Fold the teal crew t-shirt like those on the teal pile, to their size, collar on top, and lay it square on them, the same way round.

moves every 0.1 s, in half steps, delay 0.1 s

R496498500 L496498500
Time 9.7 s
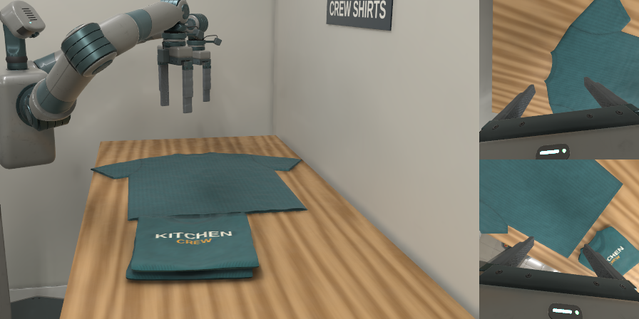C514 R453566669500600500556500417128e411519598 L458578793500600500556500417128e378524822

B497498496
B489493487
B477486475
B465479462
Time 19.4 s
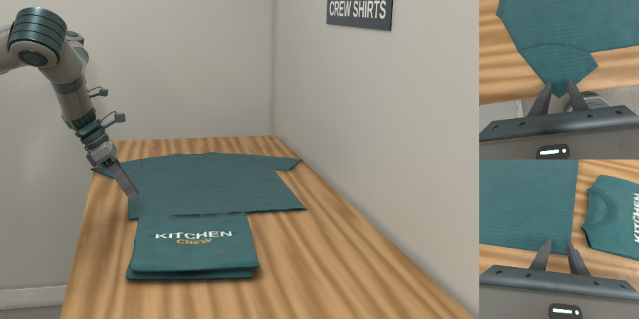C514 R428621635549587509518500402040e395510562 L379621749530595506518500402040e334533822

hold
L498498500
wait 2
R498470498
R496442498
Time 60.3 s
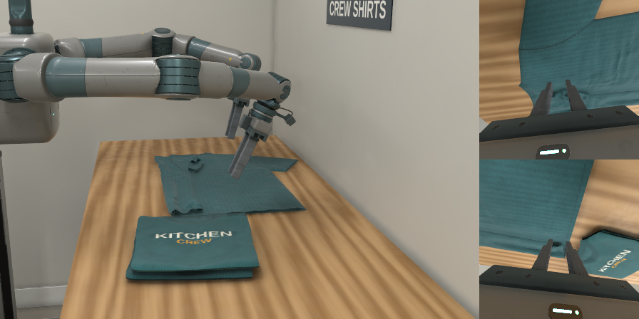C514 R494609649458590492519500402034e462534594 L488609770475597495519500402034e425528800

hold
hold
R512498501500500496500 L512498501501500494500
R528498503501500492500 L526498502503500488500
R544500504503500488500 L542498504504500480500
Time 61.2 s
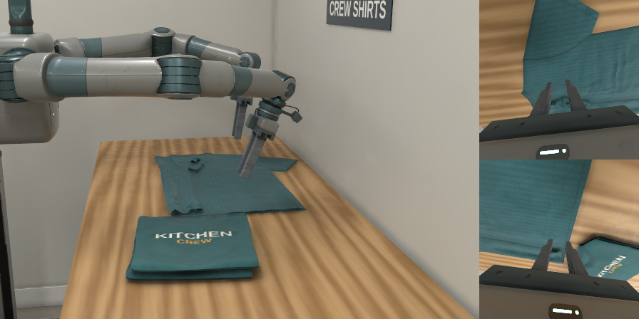C514 R502610650464593494519501402034e463534597 L496610771486599497519500402034e425528800

R575508509504500478500 L577504511508500463500
R577510509502500476500 L583506512508500463500
R577512509504500476497 L587508512508500461500
R577514509504500474500 L589510512508500461500
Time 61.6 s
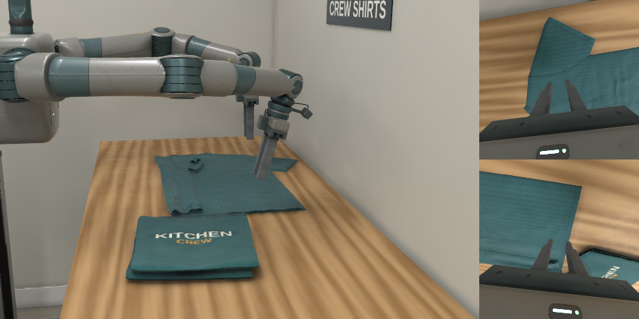C514 R513611651474596495519500402034e464534601 L507610773504600501519500402034e425528800

R576514507504500474500 L589512512508500461497
R574518507504500476500 L589514512508500463500e514520481
R570520507504500480500 L589516512507500465500e516522475
R566528506504500482500 L587524512505500468500
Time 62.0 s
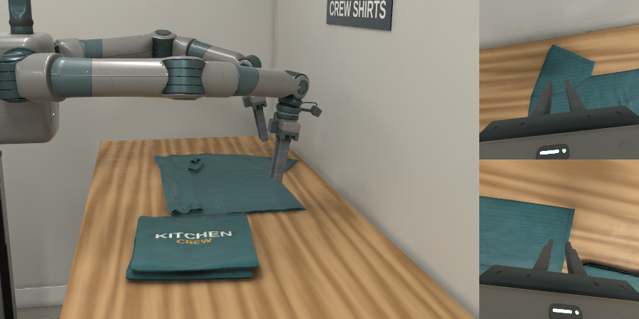C514 R525614652486599498518500402031e465536605 L521613775523597504519500402031e426530799

R560534506502500484500 L583532512505500472500
R554540505501500486500 L577540513504500476500
R548540505501500486500 L573542513504500480500
R542538504501500488500 L565540510504500482500
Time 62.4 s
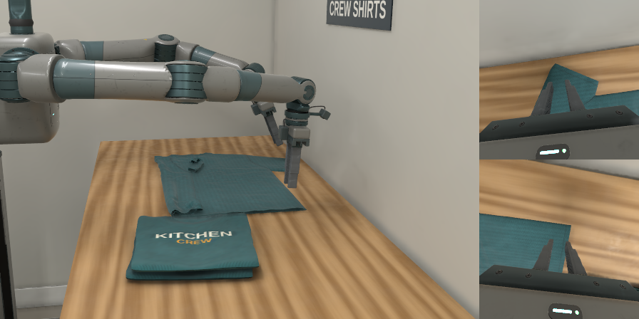C514 R535619653494600499519500402031e465539612 L535617777537593507519500402031e429535794

R534534503501500490500 L555536509504500484500
R522524502 L536526505503500488500
hold
hold
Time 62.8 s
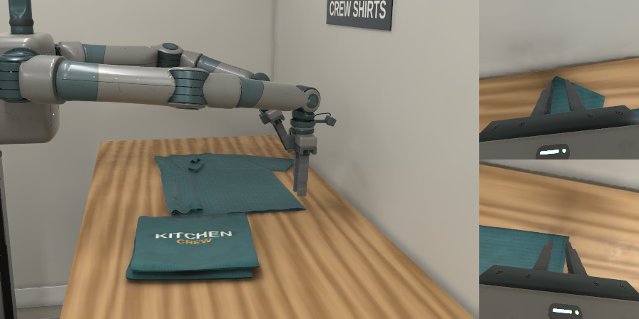C514 R542624654499600500519500402031e466544617 L544624779544589508519500402031e432542788

R498498500500500498500
hold
hold
hold
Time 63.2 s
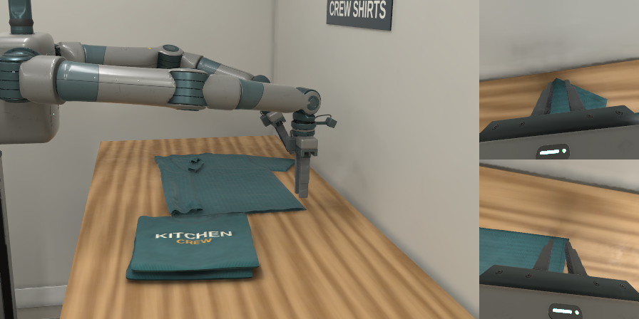C514 R542625654500600500518500402031e466544618 L545624779546588509519500402031e432543788

hold
R494496499 L496496498
R492496499 L496494498
hold
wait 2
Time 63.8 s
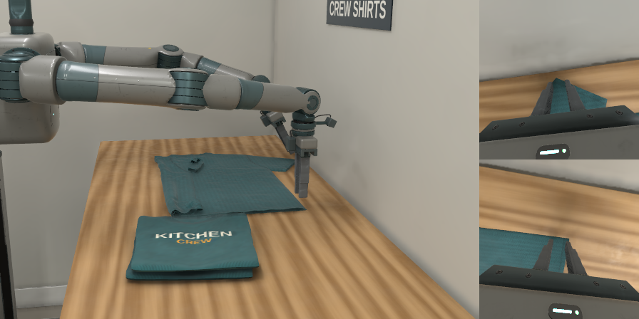C514 R542625654500600500518500402031e466544617 L545624779546588509519500402031e432542788

hold
R498506498 L500506500
R500516498 L504516502
R504528498 L508528503
R506534499 L512534505
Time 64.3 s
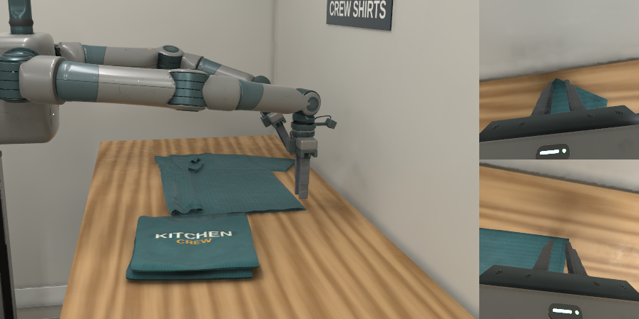C514 R542626654500600500518500402031e466545618 L546625779546588509519500402031e433543787

R506534497 L512536503
R502530496500500498500 L512530505500500498500
R500520496 L506522503
hold
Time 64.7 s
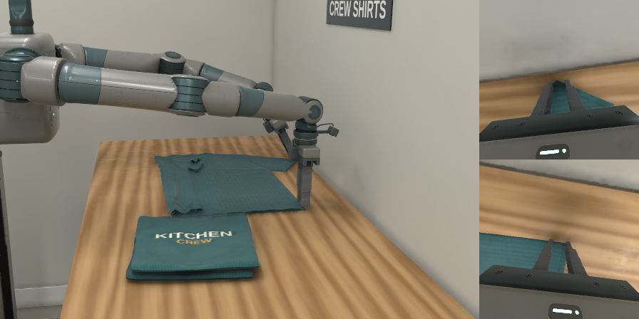C514 R544632654500600500518500402031e465549622 L548631780546588509519500402031e434548783

hold
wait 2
R494500499
R494502499 L496500500
R494504499
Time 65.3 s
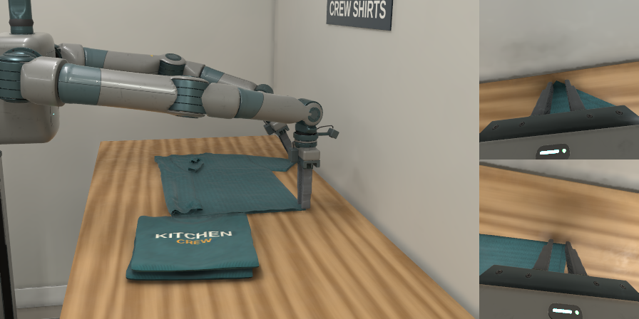C514 R544633654500600500518500402031e465550623 L549632780546588509519500402031e435550782

R494504499 L498502500
R494506499
R494506499
hold
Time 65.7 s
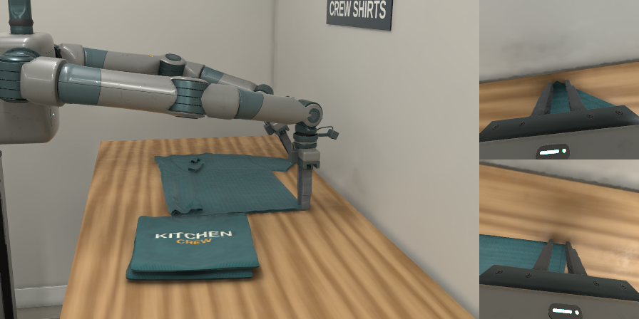C514 R544634654500600500518500402031e465550623 L549632780546588509519500402031e435550781

hold
R494506499502500500493 L496504500500500500493
R494504501 L496504498
R492504503502500500490 L494504497500500500490
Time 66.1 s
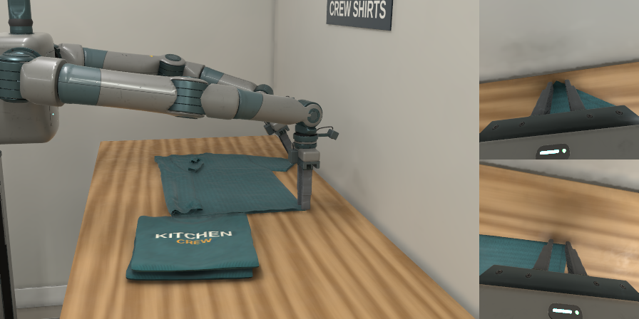C514 R544634654500600500518500402029e465550624 L549632780546588508519500402031e435550781

R491504507 L492504497
R491504509500500500495 L492504497500500500492
R491504509 L490506497
R491504509500500500495 L492506497500500500496
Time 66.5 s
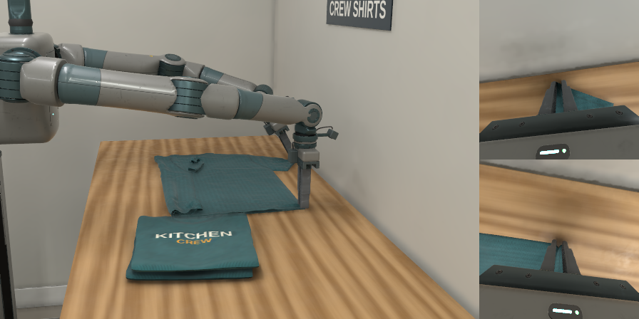C514 R544634654500600500518500402015e465550624 L549632780547588508519499402014e435550782

L490508497
R493504507502500500497 L490508497502500502497
R493504509 L488508497
R493504509502500500495 L490508497502500502495
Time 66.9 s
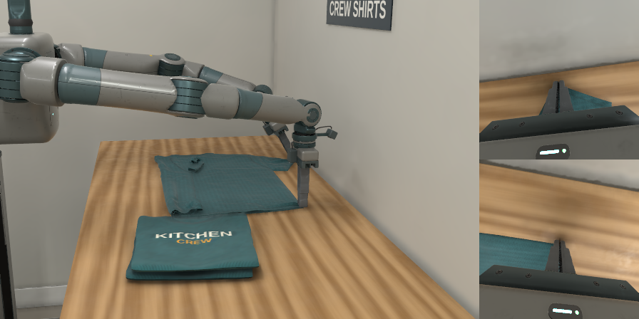C514 R544634655500600500518500402003e465550624 L548632780547588508519499402004e434550783

R491504509 L490508495
R491504507 L490510497
hold
R494504503 L492510497
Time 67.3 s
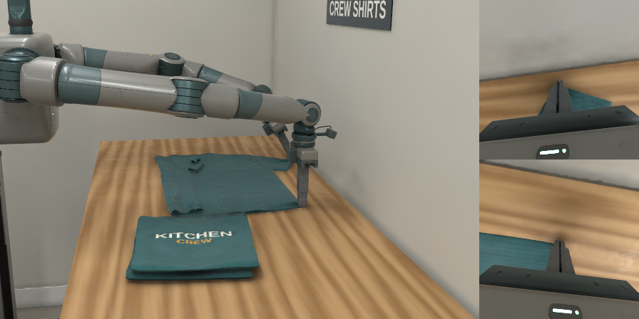C514 R543634656500600500519500402002e465550624 L548632779547588509519500402002e434549783

hold
hold
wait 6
R490494501500500496500 L482496494
R484484500501500490500 L473482493500500504500
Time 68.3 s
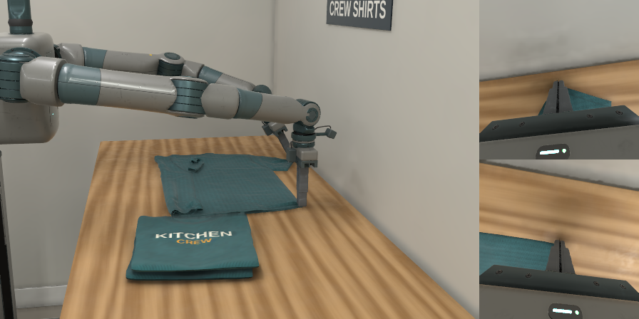C514 R543634657500600500519500402002e465550624 L547632779547588509519500402002e434549783

R476472498501500486500 L459470490
R468464495504500482500 L447456489
R464460495506500478500 L435452486
R460466494506500478500 L427456485498500498500
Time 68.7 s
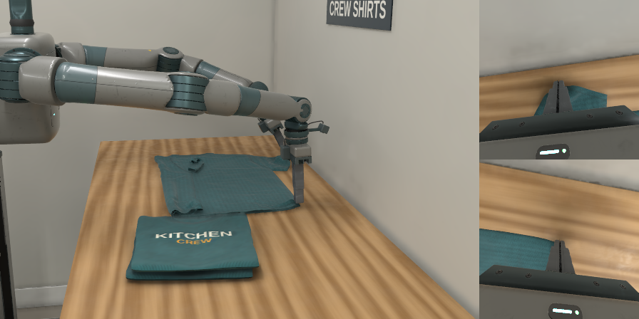C514 R540630657508600501518499402002e465546612 L542629778546588509519500402002e431545789

R462472494506500478500 L423466485
R462478494506500480500 L421474484498502498500
R466484495504500480500 L427480485500502498500
R470490495504500484500 L433488486500500498500
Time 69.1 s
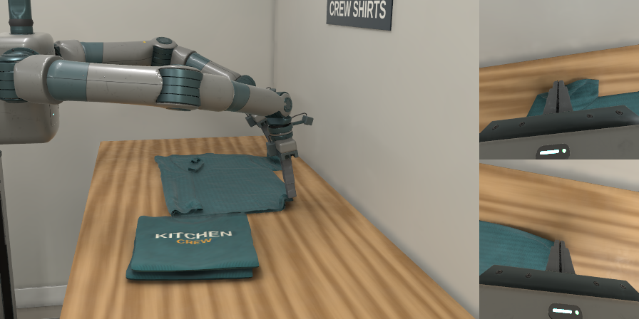C514 R535626656519598503518500402002e463540596 L531623776547588509519500402002e425537800

R478494498503500488500 L453492489500500498500
hold
hold
hold
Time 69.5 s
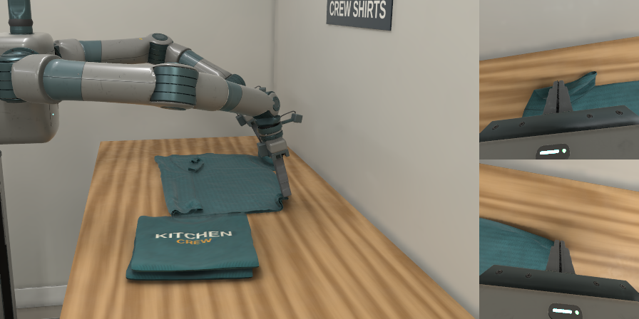C514 R532626655526597505518500402002e461539589 L524622774548587509518500402002e421534806

L496498498
hold
hold
hold
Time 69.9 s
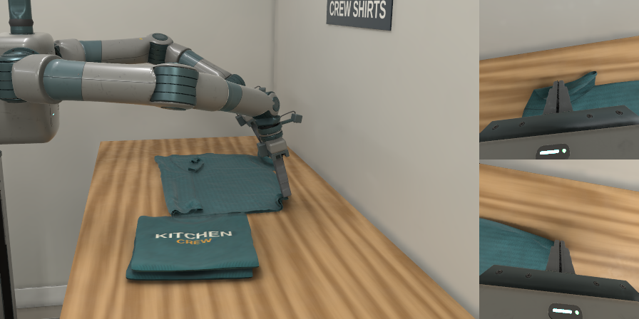C514 R532626655526597505518500402002e461539589 L524622774548587509518500402002e420534806

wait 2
L498498500
hold
R494498497500500498500 L488496499
R490496497501500494500 L474494496500500496500
R486494497501500488500 L456492494501500494500
R482492496504500484500 L443490491501500492500
R478494494504500482500 L431490489503500492500
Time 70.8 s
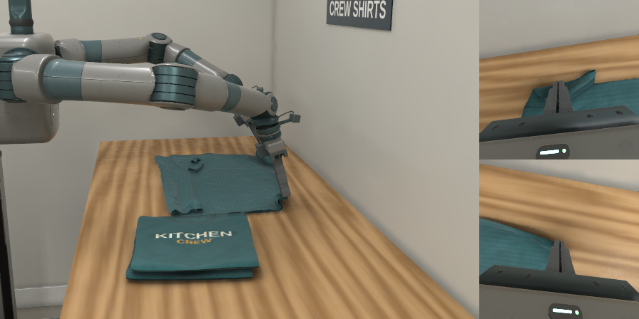C514 R531625655528596505518500402002e460538587 L521622774549587509518500402002e419533808

R476496494504500480500 L425492487503500492500e467490535
R474498494504500478500 L419494484503500492500
R473496493506500476500 L415494484501500492500
R470496495506500476500 L409494483501500490500
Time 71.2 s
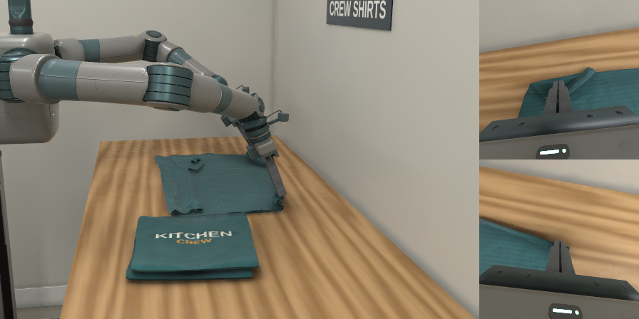C514 R528625654537593506518499402002e458538581 L511621772553584510519500402002e413531814

R469496493506500476500 L405496485501500490500
R466498495504498474500 L403498483501500490500
R466500495504498474500 L403500483503500490500
R469502493504500474500e483522468 L403502483503500490500
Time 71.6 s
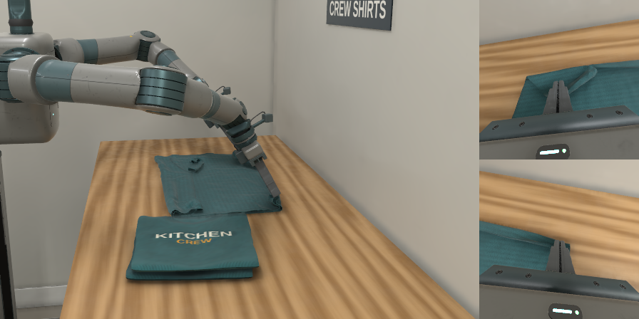C514 R524625653549587509518500402002e455539574 L497620770557581511518500402002e406532821

R469504493506500474500e485522472 L405502483503500488500
R471506493506500474500e484528474 L407506483501500490500e465522527
R470506495504500474500 L411508486501500490500e470526523
R470506495504500476500 L417508486501500490500e476522518
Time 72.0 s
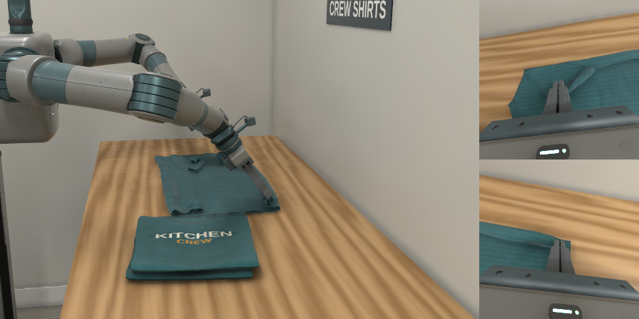C514 R520625652560579511518500402002e452542569 L483621767562578512518500402002e400536826

R472508495504500478500e491528489 L423508487501500492500e479526514
R476508496504500480500e488536483 L431510487501500492500e481526508
R478508496504500482500 L439508488501500494500e485524509
R482504496 L453506491e489520505
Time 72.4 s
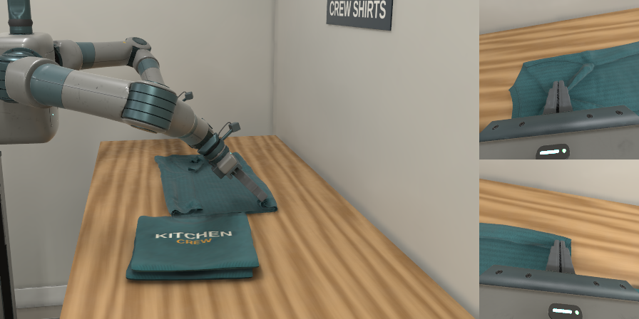C514 R516627652569571513519500402002e450547566 L471623765566575512518500402002e395539829

R488502497503500492500
L486500497500500498500
L494500499
hold
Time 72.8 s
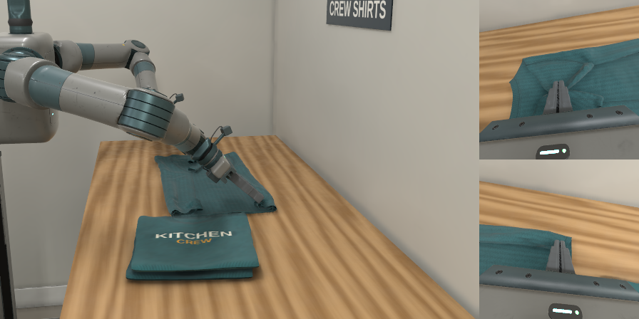C514 R514627651573567514519500402002e449551564 L465623764567573512518500402002e394542830

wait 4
R500498500
L500500500
hold
hold
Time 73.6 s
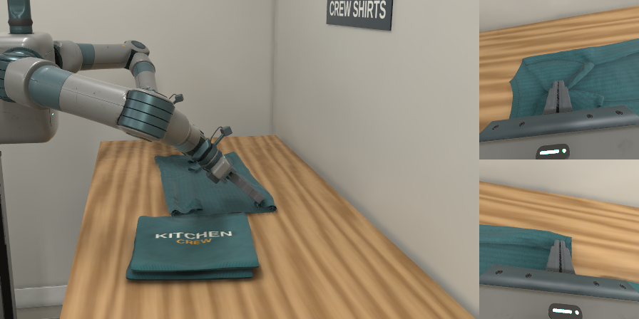C514 R514628651573567514519500402002e449551564 L465624764567573512518500402002e394542830

hold
R496498500 L496498500
R488500497 L486498497
R476502496 L476500496500500502500
R465504493 L462502494
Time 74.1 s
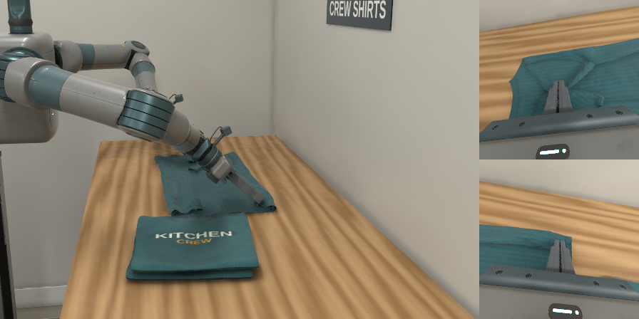C514 R513628651573567514519500402002e449551564 L465624764567573512518500402002e394542830

R455504492 L455502492500500504500
R449504489 L449502491
R447504489 L447502491500500504500
R451504489 L451504491500500504500
